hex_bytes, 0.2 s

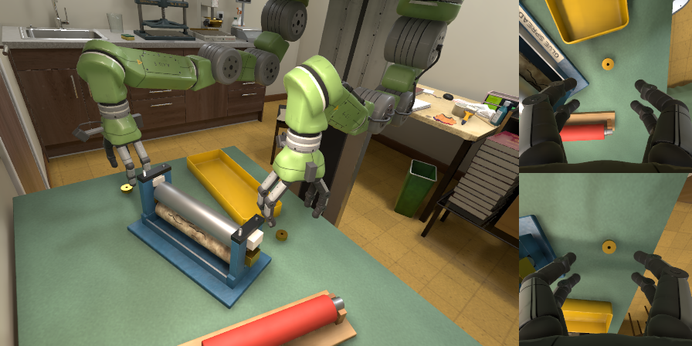R -284 405 586, 4 100 5, -72 -1 69, 83, tips 19 -50 147, 18 49 147, -18 49 147, -18 -49 147. L 105 366 431, 4 100 -2, 94 -2 34, 84, tips 18 50 147, 18 -50 147, -18 -49 146, -18 49 147. Base. Camera 1336, 6 54 84, 99 -11 0

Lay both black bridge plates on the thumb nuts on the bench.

8097476F5820816A4355B800800800800800800800800800800800800771748781822812CF8552800800800800800800800800800800800800800800800
